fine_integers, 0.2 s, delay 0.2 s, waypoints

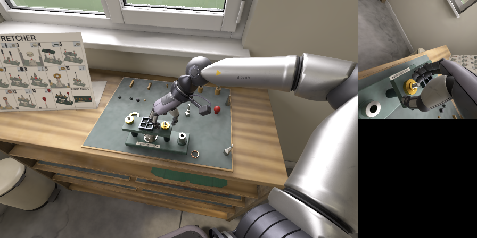R 435 -98 925, 0 0 -100, 18 98 0, 36, tips 12 15 104, 20 64 105, 5 64 105, -8 34 55. Base. Head -20 51. Camera 122 -28 1348, 59 -21 -78, -34 -94 0
43548,-9782,92538,-2813,-31250,-22,3621,1210,1494,10420,1951,6387,10532,507,6363,10533,-825,3383,5519,0,0,0,-3510,8947

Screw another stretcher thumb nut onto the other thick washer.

43538,-9741,95673,-2753,-31243,-3,3651,1223,1477,10421,1982,6298,10530,502,6449,10529,-825,3382,5531,-8,-21,1,-3358,8940
